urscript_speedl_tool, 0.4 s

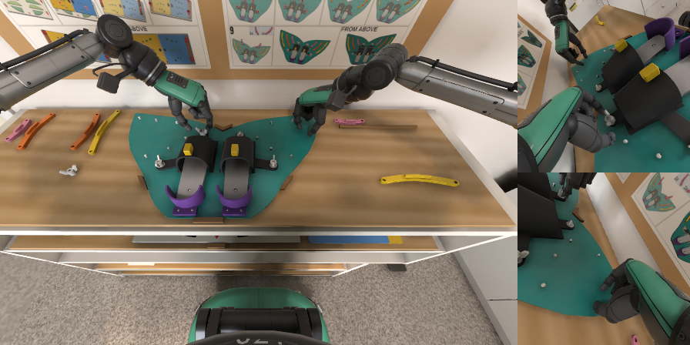R 126 354 391, 0 100 0, -70 0 72, 10, tips 15 29 124, 15 64 125, 7 44 74, -10 40 66, -22 39 59. L -159 338 380, -1 100 0, -100 -1 0, 21, tips 15 -23 125, 14 -73 125, 6 -44 74, -10 -40 66, -21 -39 60. Base. Head 0 43. Camera 385, 0 82 57, 100 0 0

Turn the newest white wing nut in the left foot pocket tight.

speedl(in_tool([-0.001, 0.000, 0.001, 0.00, 0.00, 0.00]), a=5) # right
rq_move(225) # right
set_thumb([0.000, 0.000, 0.000]) # right
set_index([0.000, 0.000, 0.000]) # right
set_middle([0.000, 0.000, 0.000]) # right
set_ring([0.000, 0.000, 0.000]) # right
set_little([0.000, 0.000, 0.000]) # right
speedl(in_tool([0.000, 0.000, 0.000, 0.00, 0.00, 0.00]), a=5) # left
rq_move(196) # left
set_thumb([0.000, 0.000, 0.000]) # left
set_index([0.003, 0.001, 0.001]) # left
set_middle([0.000, 0.000, 0.000]) # left
set_ring([0.000, 0.000, 0.000]) # left
set_little([0.000, 0.000, 0.000]) # left
set_base([0.000, 0.000, 0.000])
set_head([0.00, 0.00])
